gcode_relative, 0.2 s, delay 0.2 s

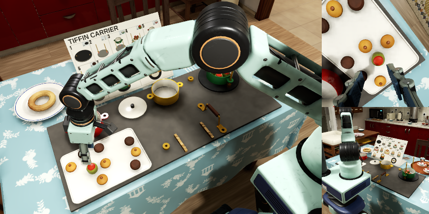R 428 530 133, 8 14 -99, -90 44 -1, 49. Base. Camera -50 495 829, 58 -28 -76, -46 -89 -2

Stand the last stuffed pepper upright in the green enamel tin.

G91 G1 X-0.5 Y1.0 Z-12.3
